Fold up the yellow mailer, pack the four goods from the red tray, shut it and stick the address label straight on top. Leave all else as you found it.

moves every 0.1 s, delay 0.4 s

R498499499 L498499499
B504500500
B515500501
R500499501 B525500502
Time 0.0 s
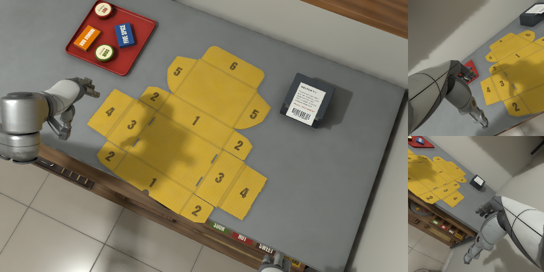C568 R529762268500600500542500591104t509490633i525612635m507613635r489613631e488667177 L420763372500600500458500409104t509510633i525388635m507387635r489387631e329751351

B528500503
L501502503 B522500502
B511500501
hold
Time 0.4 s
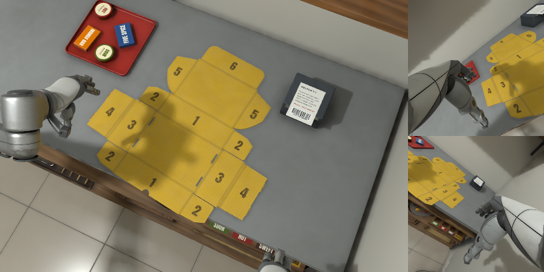C568 R530762271500600500542499591104t509490633i525612635m507613635r489613631e489667180 L421762375500600501458501409104t509510633i525388635m507387635r489387631e330751354

L495494493
hold
hold
hold
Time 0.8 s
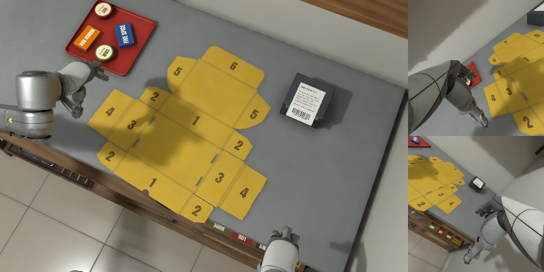C568 R534763281500600499541501591104t509490633i525612635m507613635r489613631e493667189 L425764385500600499459499409104t509510633i525388635m507387635r489387631e333751362

hold
hold
hold
hold
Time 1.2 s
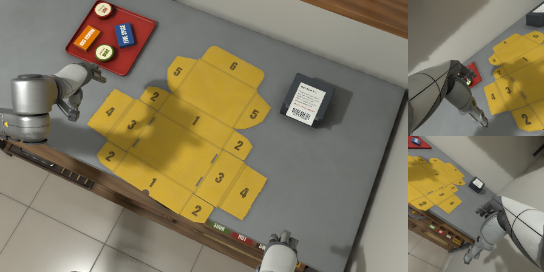C568 R533762280500600500541500591104t509490633i525612635m507613635r489613631e493667189 L424763383500600500458500409104t509510633i525388635m507387635r489387631e333751361

R499498500 L499499500
R499494500e502496502 L499495500e501495500
R499486499e502488502 L499486500e501487500
R498478498e501481502 L498478499e501480500
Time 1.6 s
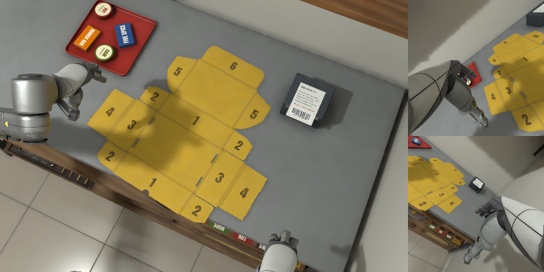C568 R533762280500600500541500591104t509490633i525612635m507613635r489613631e493667189 L424763383500600500458500409104t509510633i525388635m507387635r489387631e333751361

R498473498e500478502 L498473498e502477500
R498473499e500478502 L498473499e502476500
R498476500e501479503 L499477500e502478500
R498479500e502480503 L499479500e501480500
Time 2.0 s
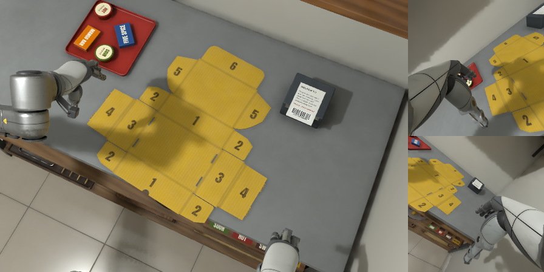C568 R533758280500600500541500591104t509490633i525612635m507613635r489613631e493665189 L424759383500600500458500409104t509510633i525388635m507387635r489387631e333749362

R499479499e502481502 L499479500e501480500
R499480499e503482502 L498480499e501481500
R498484499e505483503 L498485499e500484499
Re505490504 Le500491499
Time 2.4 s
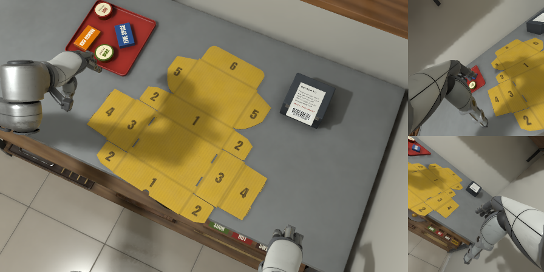C568 R533747280500600500541500591104t509490633i525612635m507613635r489613631e492655188 L424748383500600500458500409104t509510633i525388635m507387635r489387631e333739362

hold
L499500500
hold
L498498499
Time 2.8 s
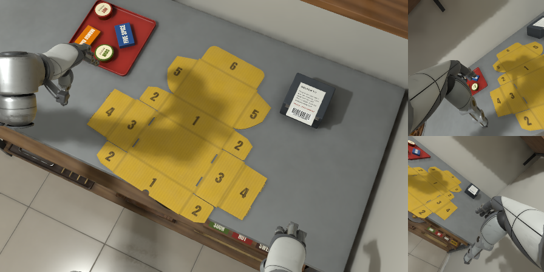C568 R533740280500600500541500591104t509490633i525612635m507613635r489613631e492646189 L424741383500600500458500409104t509510633i525388635m507387635r489387631e333730362

hold
R499497501501500500500
R499497507504499500500
R500496515508498499500
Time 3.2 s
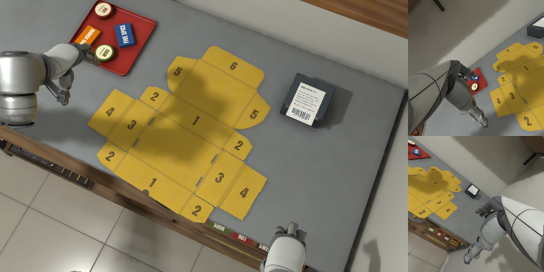C568 R533741280500600500541500591104t509490633i525612635m507613635r489613631e493646189 L424741383500600500458500409104t509510633i525388635m507387635r489387631e333730361

R501494521512497498500e515518494
R502491527515497498500e519524493
R504489532517498497500e524533491
R506487535519499496500e528542491
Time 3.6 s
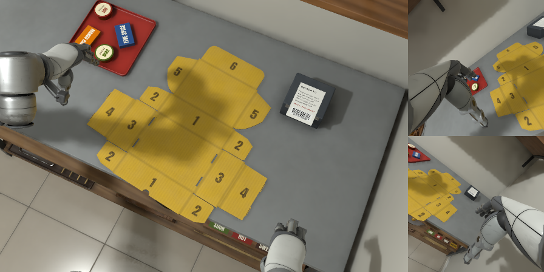C568 R533740283500600504540496591104t509490633i525612635m507613635r489613631e494647188 L424741383500600500458500409104t509510633i525388635m507387635r489387631e333730361

R509487536520502496500e529549492
R511489535520504497500
R512496531516506497500
R510499532513507498500e529565506
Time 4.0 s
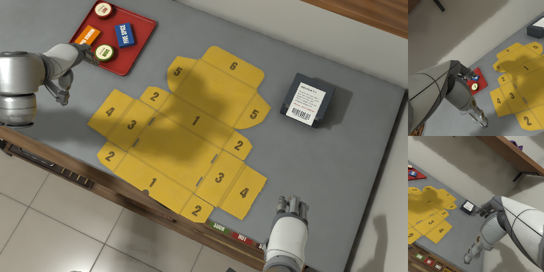C568 R535736297503596526536475590104t509490633i525612635m507613635r489613631e501657184 L424741383500600500458500409104t509510633i525388635m507387635r489387631e333730361

R507508529508508500500e527571514
R499517530504507501500e523570522
R492526528498506503500e518570530
R487532528492505505500e514567537
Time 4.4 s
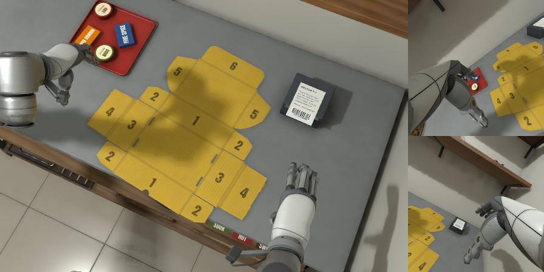C568 R541732313509586549540452578104t509490633i525612635m507613635r489613631e513678183 L424741383500600500458500409104t509510633i525388635m507387635r489387631e333730361

R484537523486506507500e510556544
R482539517481506507500e506544545
R479534511479504507500e503532544
R476529506479501506500e501523541
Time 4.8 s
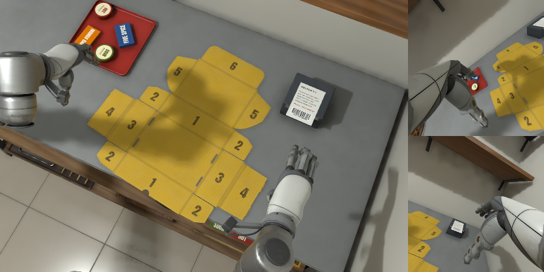C568 R541741326510586550550452572104t509490633i525612635m506613635r489613631e522706191 L424741383500600500458500409104t509510633i525388635m507387635r489387631e333730361

R474524503479498505500e499519539
R474517501481497504500e498514536
R476512500484496503500e498509530
R480508499488496502500e498507524
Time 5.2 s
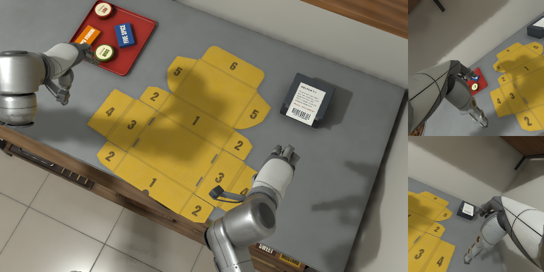C568 R533758331502597524559479578104t509490633i525612635m506613635r489613631e525725208 L424741383500600500458500409104t509510633i525388635m507387635r489387631e333730361

R486503499492497501500e498505517
R492500499
R497499499499499500500
hold
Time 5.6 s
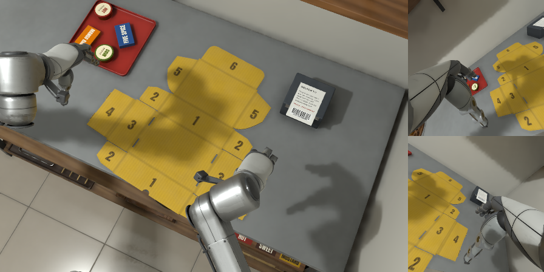C568 R523766331496600498555504583104t509490633i525612635m506613635r489613631e524731222 L424741383500600500458500409104t509510633i525388635m507387635r489387631e333730361

hold
R499498500
hold
hold
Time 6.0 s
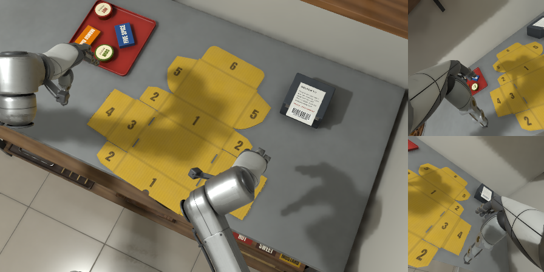C568 R520767330496600493553509584104t509490633i525612635m506613635r489613631e524732226 L424741383500600500458500409104t509510633i525388635m507387635r489387631e333730361

R498497499
R497497499
hold
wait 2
R500504505 L501507502500501500500
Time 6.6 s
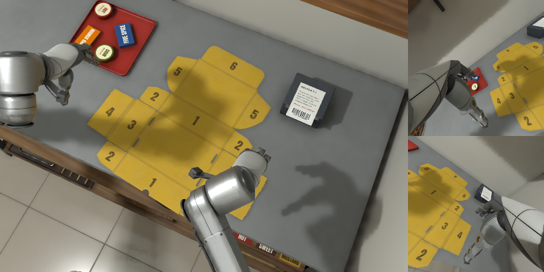C568 R520766330495600493553509584104t509490633i525612635m506613635r489613631e524732226 L424741383500600500458500409104t509510633i525388635m507387635r489387631e333730361

R502511512 L504518506499502500500
R503519520 L507529512498503501500
R504525523 L509536515498504501500
R504531520 L510541515498505501500
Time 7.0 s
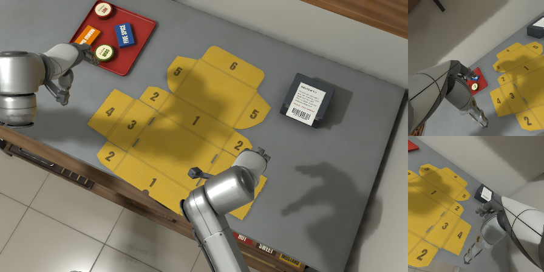C568 R520766331496600493553509584104t509490633i525612635m506613635r489613631e524732226 L424742383500600500458500409104t509510633i525388635m507387635r489387631e333730361

R504532514 L510542515497505501500
R503528508 L511542515498504501500
R501520504 L510541515498504500500
R500510501 L509542513499503500500
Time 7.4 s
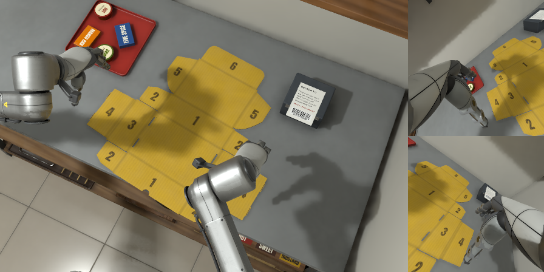C568 R522776339495600492553509584104t509490633i525612635m506613635r489613631e522737233 L428755389498600497453496412104t509510633i525388635m507387635r489387631e333735360

L507541511500502500500e508513494
L504534508500501499500
L501523505
L500512502
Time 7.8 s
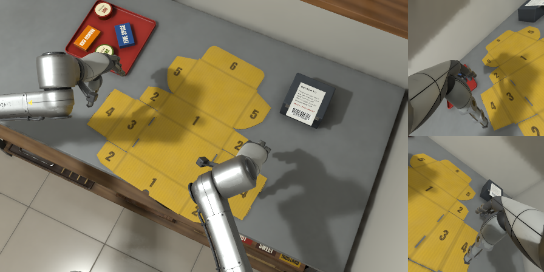C568 R523787343495600492553509584104t509490633i525612635m506613635r489613631e519744236 L433774395495600493448491415104t509510633i525388635m507387635r489387631e336742358

hold
hold
L498499499
R499501500 L498501499
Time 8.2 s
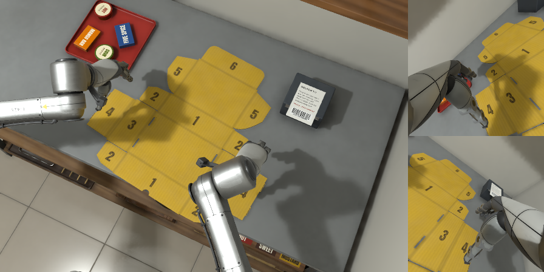C568 R523787343496600493553509584104t509490633i525612635m506613635r489613631e519744236 L435787399495600492447491416104t509510633i525388635m507387635r489387631e338747355

R499510500 L499510500
R499522500 L500522501
R501534501 L500534501
R501539501 L500540501
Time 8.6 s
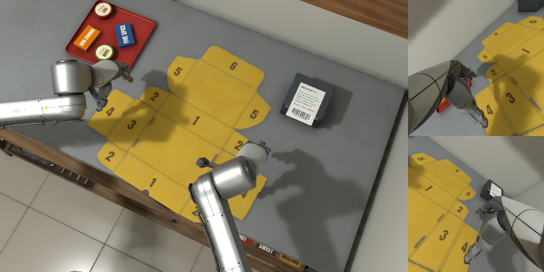C568 R523788343495600493553509584104t509490633i525612635m506613635r489613631e519744236 L435788399496600493447491416104t509510633i525388635m507387635r489387631e338747355

R498534500e493515503 L500534499
R495523499 L500523496
R492511497 L499512493
R490504496 L499504490
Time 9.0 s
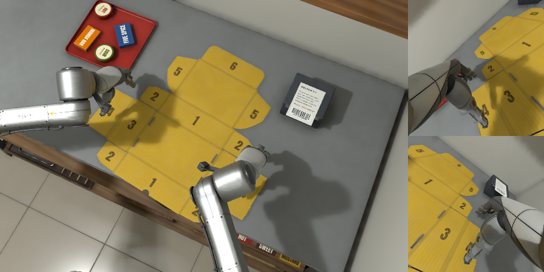C568 R524799343495600492553509584104t509490633i525612635m506613635r489613631e517749236 L435799399495600492447491416104t509510633i525388635m507387635r489387631e339752353

R492503497 L499503492
Rm501497501 Lm501503501
Rm501496501 Lm501504501
Rm501495501
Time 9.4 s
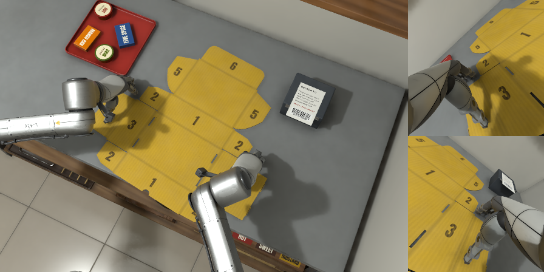C568 R522807343496600493553508584104t509490633i525612635m506615635r489613631e515754236 L436807398496600493447492416104t509510633i525388635m506385635r489387631e340757350

Rm501495502 Lm501504501
R496502498 L496503496m501505502
R493502496m502494502 L493503493
R489503493498498502500 L487502489498499501500m501507502e490501501
R485503491498497502500m502493501 L481502485498497501500m501508502
R482503489498497501500m501492501 L476503480498497501500m500508502
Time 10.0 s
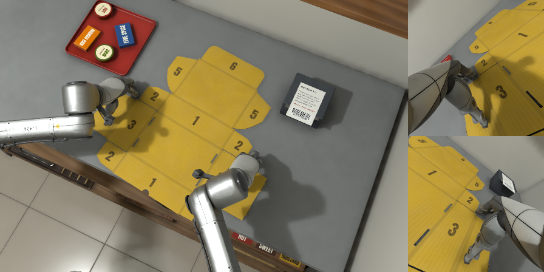C568 R521807343497600494553507584104t509490633i525612635m506615634r489613631e515754235 L436808397496600494447493416104t509510633i525388635m506385634r489387631e339758350

R479503487498496501500 L472503477498496501500m500507501
R477502486498496502500m500493502 L471503476497496501500m499507501
R476502486498496502500 L470503475497496502500
R476502486498496501500 L470503475498496502500m499506501e476506496
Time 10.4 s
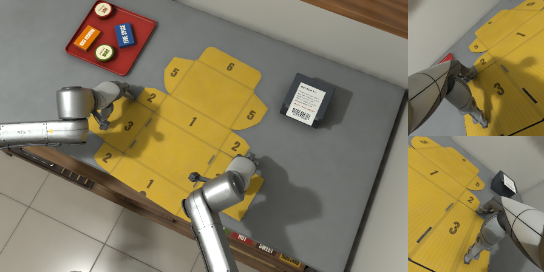C568 R518807341497600494552507585104t509490633i525613635m507615635r489613631e515755233 L432807393497600495448494415104t509510633i525387635m507385635r489387631e334760350

R478503487498496501500i500499500 L471503476498496502500
R481503488498496502500 L474502480497497501500m499505501
R483503490498497502500m501496501 L479502483497497501500
R488503493i501499501m501496501 L485503487
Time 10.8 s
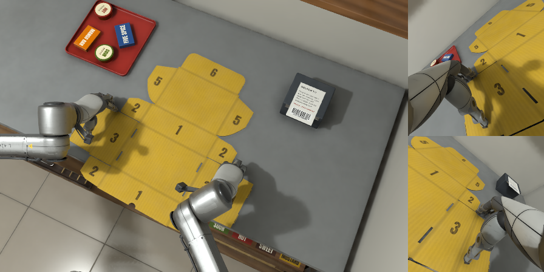C568 R509807336497600494547506588104t509490633i525613635m507612636r489613631e515756228 L421807383497600494453494412104t509510633i525387635m508388635r489387631e322765347

R492503495m501497501 L490503492m499504501
R495503497498499502500 L494503496498499502500
Ri500499500 Lm498504501
Rm501497500
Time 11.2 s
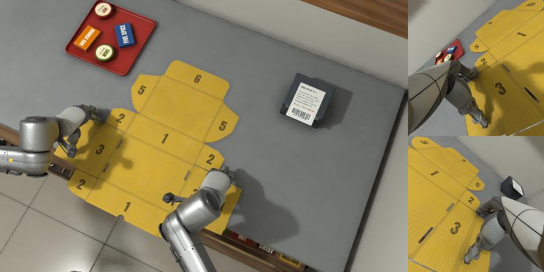C568 R501807331498600494543506590104t509490633i525612635m506611636r489613631e515757225 L411807374498600494457494410104t509510633i525387635m507389635r489387631e313768344

hold
R498501499 L498501500m499503501
R501491501 L499494503
R506480503 L503486505
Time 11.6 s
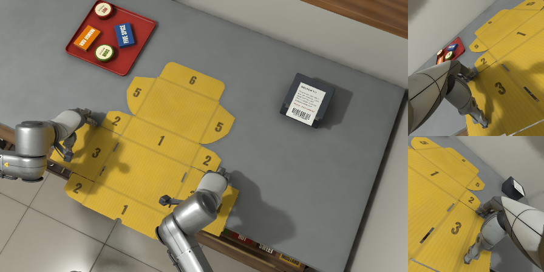C568 R500807330497600494542506590104t509490633i525612635m506612636r489613631e515757224 L409807372497600494458493409104t509510633i525387635m507388635r489387631e311768344

R511473507502501504500m500501500 L512480494499500500500m500499500
R514473509506503508500i500501500m499503500 L520480479501500499500m501497499
R516481508508505511500 L525484467m501497499e528501501
R515489508510505513500 L526487463501500500500
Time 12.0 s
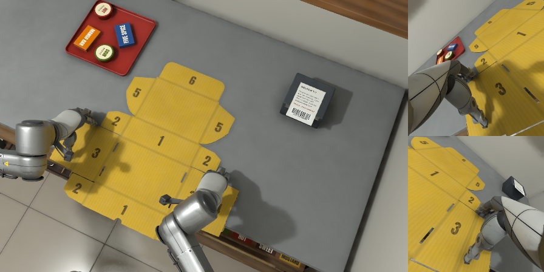C568 R500806330496600493542508590104t509490633i525612635m507610635r489613631e515756224 L409807372497600493458492409104t509510633i525387635m506390636r489387631e311768344

R514493508511506514500 L526489462501500500500m500499500
R514493509511506514500e499503491 L527491462501500499500
R513494509511506513500e498504493 L529498466502501499500
R513494509511506513500 L533506471502501499500
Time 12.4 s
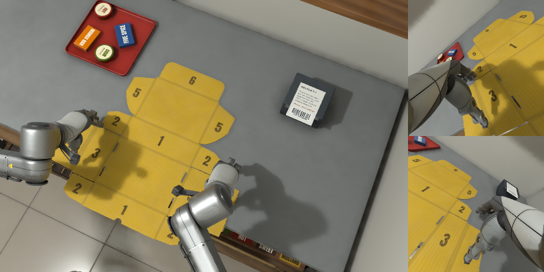C568 R505796335486599500545506589104t509490633i525613635m507612636r489613631e518752224 L417799365497600493458493409104t509510633i525387635m506388635r489387631e320767346

R513495509511505513500 L535513477502500499500
R512496509512504513500 L535518482502500498500e532504487
R510501511512503513500 L528516487502500498500
R509505513512501513500 L519511491502500498500
